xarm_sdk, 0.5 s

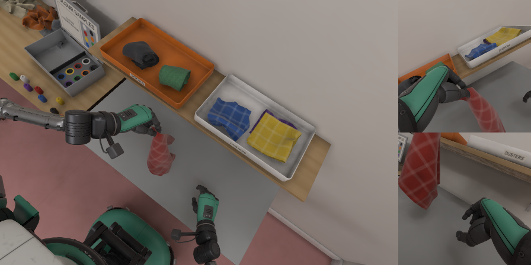R 458 -138 142, 26 42 -87, 89 25 38, 18, tips 15 24 124, 15 70 126, 6 43 74, -10 40 66, -21 39 59. L 492 71 376, 19 -33 -93, -97 10 -24, 0, tips 15 -44 125, 16 -58 127, 6 -46 63, -10 -43 56, -22 -42 51. Base. Camera 322 -132 978, 38 15 -91, 58 -81 11
right.set_servo_cartesian([457.8, -137.9, 141.8, 156.3, -17.9, 113.6])
right.set_gripper_position(156)
right.move_thumb(15.0, 24.1, 124.5)
right.move_index(15.4, 70.0, 125.8)
right.move_middle(6.2, 43.3, 74.3)
right.move_ring(-9.9, 40.5, 65.6)
right.move_little(-21.5, 38.9, 59.2)
left.set_servo_cartesian([492.5, 70.6, 375.6, -165.8, -17.2, -100.1])
left.set_gripper_position(0)
left.move_thumb(14.7, -43.8, 125.3)
left.move_index(15.6, -58.0, 126.9)
left.move_middle(6.2, -45.7, 62.8)
left.move_ring(-10.0, -43.3, 55.8)
left.move_little(-21.9, -41.8, 51.2)
base.move(0.0, 0.0, 0.0)

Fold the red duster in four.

right.set_servo_cartesian([460.8, -131.7, 145.2, 157.1, -23.4, 113.2])
right.set_gripper_position(139)
right.move_thumb(15.0, 25.1, 124.5)
right.move_index(15.4, 68.0, 125.8)
right.move_middle(6.1, 43.4, 73.8)
right.move_ring(-9.9, 40.5, 65.1)
right.move_little(-20.7, 38.7, 59.3)
left.set_servo_cartesian([492.7, 73.4, 374.9, -165.8, -17.1, -107.4])
left.set_gripper_position(5)
left.move_thumb(18.9, -77.2, 109.7)
left.move_index(22.8, -24.1, 110.6)
left.move_middle(6.2, -45.6, 62.4)
left.move_ring(-10.1, -43.5, 55.6)
left.move_little(-21.5, -41.8, 51.1)
base.move(0.0, -0.1, 0.0)
